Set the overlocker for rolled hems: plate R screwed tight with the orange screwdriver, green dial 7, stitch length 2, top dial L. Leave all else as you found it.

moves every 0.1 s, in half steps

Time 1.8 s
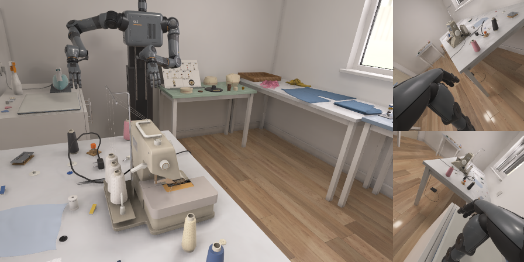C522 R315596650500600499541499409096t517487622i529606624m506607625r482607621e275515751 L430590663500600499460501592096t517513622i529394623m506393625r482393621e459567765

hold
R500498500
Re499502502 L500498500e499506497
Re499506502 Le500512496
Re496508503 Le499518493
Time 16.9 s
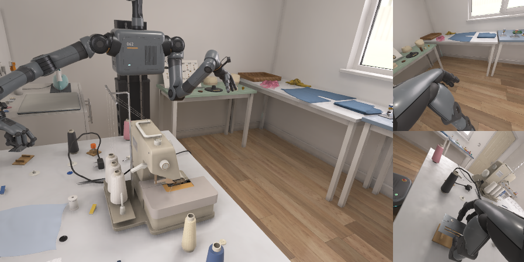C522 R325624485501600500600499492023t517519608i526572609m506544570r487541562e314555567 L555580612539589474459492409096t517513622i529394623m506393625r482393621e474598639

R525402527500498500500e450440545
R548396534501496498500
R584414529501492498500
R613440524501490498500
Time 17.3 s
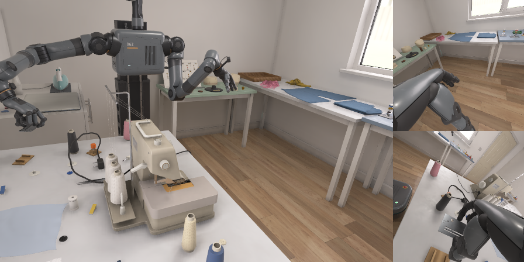C522 R338605492500600500600499496023t517519608i526572609m506544570r487541562e305543576 L554580612539588474459491409096t517513622i529394623m506393625r482393621e474598639

R627464522501488498500e497478496
R630474525500488500500e503486490
R629480531500488500500e507496486
R631478537501488498500e510496480
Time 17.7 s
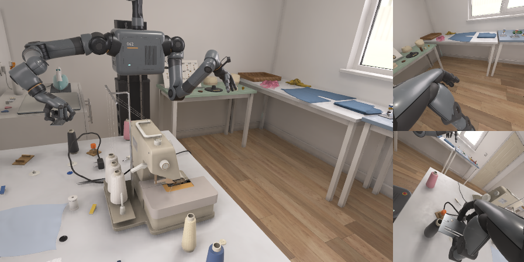C522 R366599498500600500600500505023t517519608i526572609m506544570r487541562e305540574 L555580612539588474459492409096t517513622i529394623m506393625r482393621e474598639

R627480541501488498500e511494477
R627482546499488497500
R623482548499486497500
R622482555501486498500
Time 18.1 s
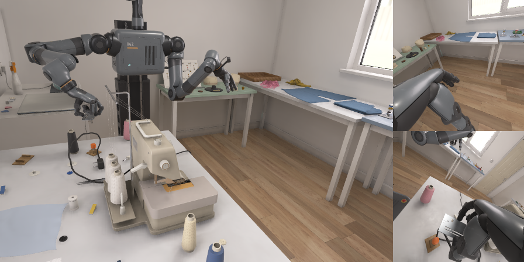C522 R393595508500600500599500514023t517519608i526572609m506544570r487541562e309540568 L555580612539588474459492409096t517513622i529394623m506393625r482393621e474598639

R619484557500488500500
R618486564498488499500
R617486570499488497500
R614488573501488498500
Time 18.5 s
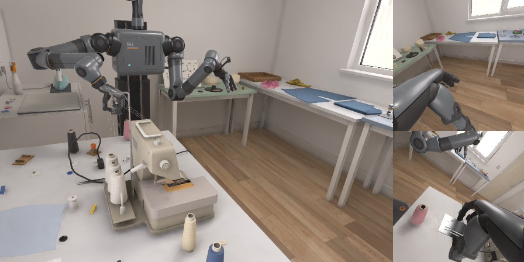C522 R415593521500600500598500522023t517519608i526572609m506544570r487541562e316546559 L555580612539588474459492409096t517513622i529394623m506393625r482393621e474598639

R609488577501488498500
R608490581501486498500
R605490586500486500500
R600490586498488499500
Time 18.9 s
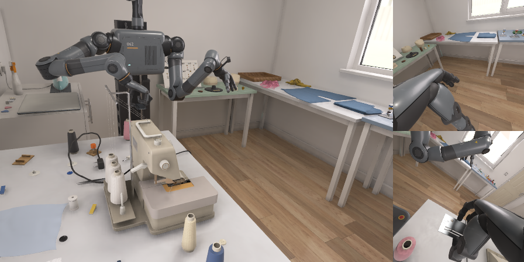C522 R440590540499600500595501533023t517519608i526572609m506544570r487541562e330555550 L555580612539588474459492409096t517513622i529394623m506393625r482393621e474598639

R598492592499488497500
R596494595501488498500
R593494598501490498500
R587494600500490500500
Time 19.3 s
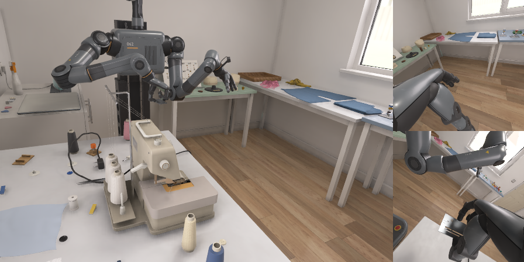C522 R461589561500600500592500540023t517519608i526572609m506544570r487541562e351562544 L555580612539588474459492409096t517513622i529394623m506393625r482393621e474598639

R572496586500490500500
R552498567499492497500
R528500538
hold
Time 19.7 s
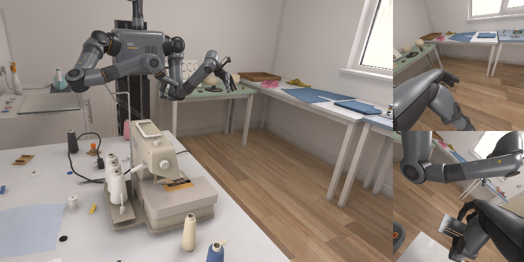C522 R471589573500600499590500544023t517519608i526572609m506544570r487541562e365566542 L555580612539589474459491409096t517513622i529394623m506393625r482393621e474598639

hold
hold
hold
hold
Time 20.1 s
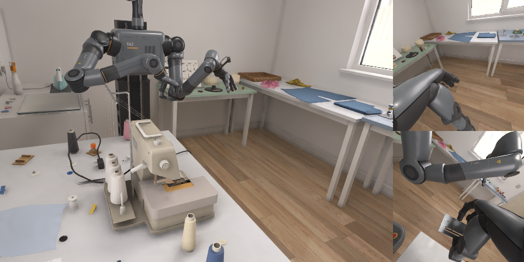C522 R470589573501600500590500544023t517519608i526572609m506544570r487541562e365566542 L555580612539589474459491409096t517513622i529394623m506393625r482393621e474598639

B498500497
B494500488
B487500475
B479501461
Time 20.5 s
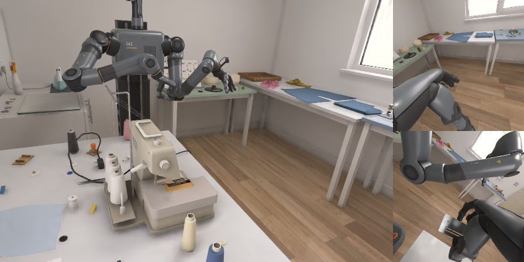C522 R465589573500600500592500540023t517519608i526572609m506544570r487541562e360566546 L552581608537589473455491411096t517513622i529394623m506393625r482393621e472598640

R494496504500500500500 L495496502 B472501450
L495496502 B467502441
L497498501 B463502434
B460503427
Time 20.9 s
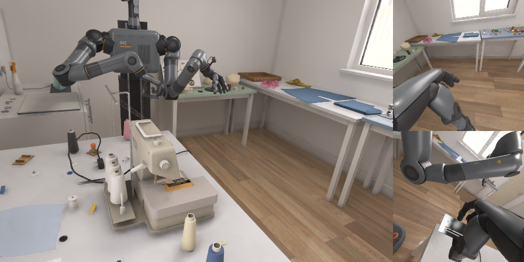C522 R447589577500600500597500525023t517519608i526572609m506544570r487541562e338566568 L538580598533589467442491419096t517513622i529394623m506393625r482393621e464598641

R500500500 L500500500 B458503424
L499498502498502499500 B457503423
B457503425
L502500501500500500500 B459503427
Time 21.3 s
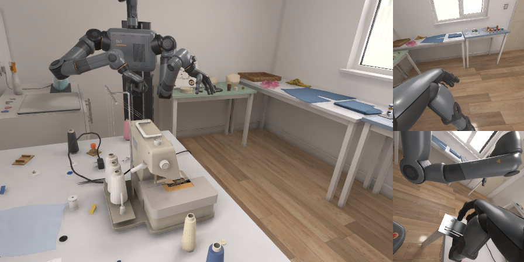C522 R420589589500600500600500500023t517519608i526572609m506544570r487541562e315566604 L513580586523588459423491437096t517513622i529394623m506393625r482393621e454598646

B462503432
B466502441
L503502499 B471502450
R503500499 B477501460
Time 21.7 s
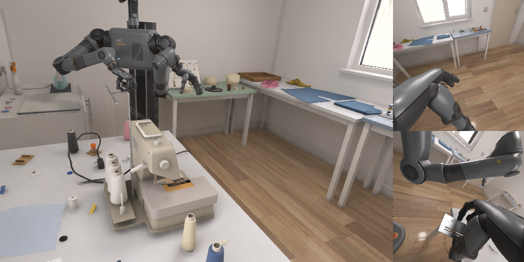C522 R404589601500600500598500482023t517519608i526572609m506544570r487541562e303566636 L496580582516588456413491451096t517513622i529394623m506393625r482393621e448598652

B484501472
R504500497 B491501485
L504502497 B497501494
B500501494
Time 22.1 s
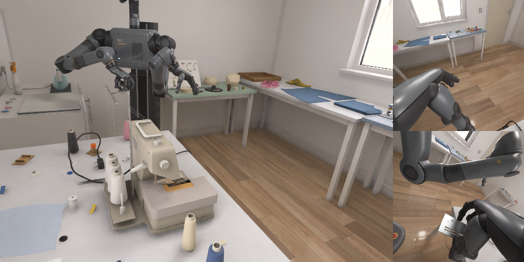C522 R402589604500600500598500479023t517519608i526572609m506544570r487541562e300566646 L492580582514588455411491455096t517513622i529394623m506393625r482393621e446598654

B501501486
L499500502 B500501476
L496498503 B500501467
B500501461
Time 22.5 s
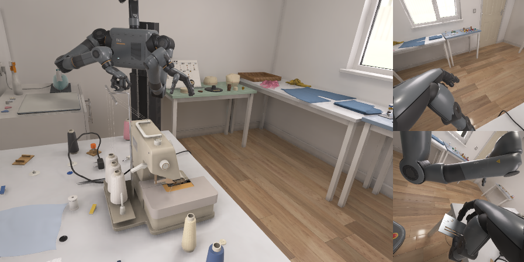C522 R395589604500600500596500472023t517519608i526572609m506544570r487541562e298566652 L483580576511588454408491461096t517513622i529394623m506393625r482393621e443598652

L498500499 B500501455
R498500499 L499500497 B500501450
B500501444
B500501438
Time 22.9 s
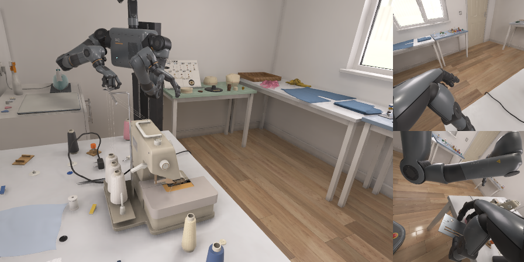C522 R380589607500600500590500457023t517519608i526572609m506544570r487541562e291566668 L463580565504588453403491476096t517513622i529394623m506393625r482393621e435598646

L497500501 B500501433
B501501428
B501501425
B501501421
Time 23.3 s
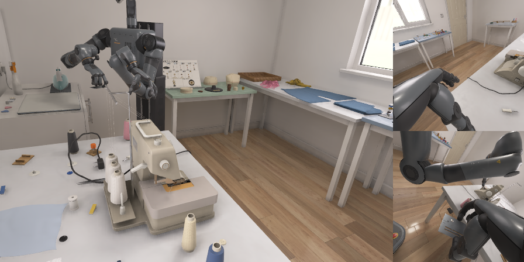C522 R360589613500600500579500439023t517519608i526572609m506544570r487541562e287566691 L432580555494588454400491497096t517513622i529394623m506393625r482393621e423598640

B500501418
B500501415
B501501414
B501501415
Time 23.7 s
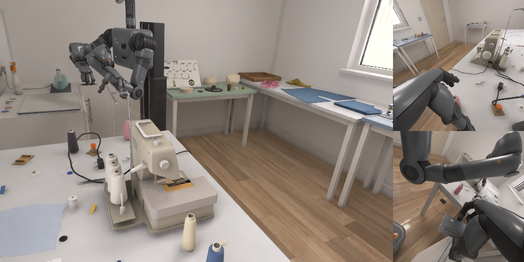C522 R340589627500600500562500421023t517519608i526572609m506544570r487541562e288566720 L395580552482588457403491522096t517513622i529394623m506393625r482393621e408598637

R500500500 B501501414
B501501415
B501501417
B501501419
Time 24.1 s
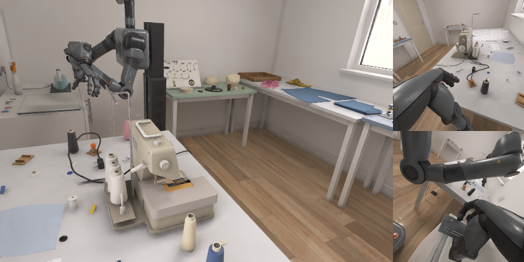C522 R323589645500600500540500408023t517519608i526572609m506544570r487541562e297566748 L358580558472588462411491545096t517513622i529394623m506393625r482393621e392598638

B501501422
B501501426
B501501430
B501501435
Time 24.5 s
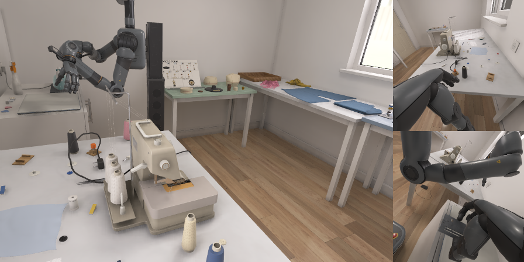C522 R313589663500600500519500402023t517519608i526572609m506544570r487541562e310566770 L329580571465588469423491563096t517513622i529394623m506393625r482393621e378598641

B501501441
B501501446
B501501454
L501500498 B501501460
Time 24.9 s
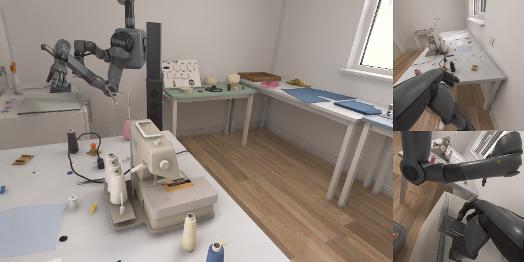C522 R308589677500600500504500400023t517519608i526572609m506544570r487541562e322566784 L310580584460588475434492574096t517513622i529394623m506393625r482393621e368598646

R501500498 B501501468
L503500499 B500501474
L503500499 B500501482
R501498498 L504500497 B501501490
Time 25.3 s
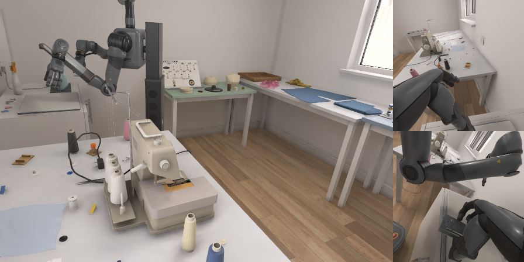C522 R307589683500600500497500400023t517519608i526572609m506544570r487541562e329566790 L302580591459588478439492579096t517513622i529394623m506393625r482393621e364598649

hold
L499500497
hold
hold
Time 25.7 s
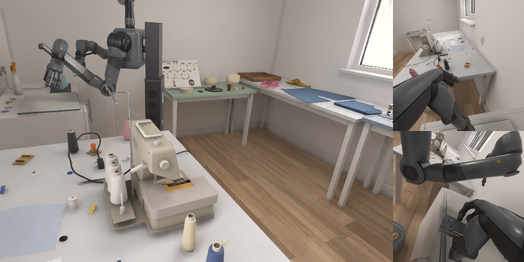C522 R306589683500600500497500400023t517519608i526572609m506544570r487541562e329566790 L302580590459588478439491579096t517513622i529394623m506393625r482393621e364598649

B500500500
Lm500504500
Lm500524498r501516502
Lm500550481r504543493
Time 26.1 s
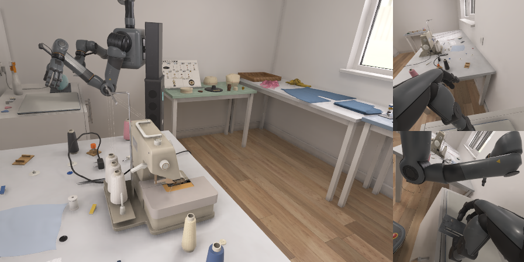C522 R306589683500600500497500400023t517519608i526572609m506544570r487541562e329566790 L301580590459588478439491579095t517513622i529394623m506409624r483403622e364598649

Li500501500m500555457r505562466
Lm500534457r503547449
Lm500513474r501522459
hold
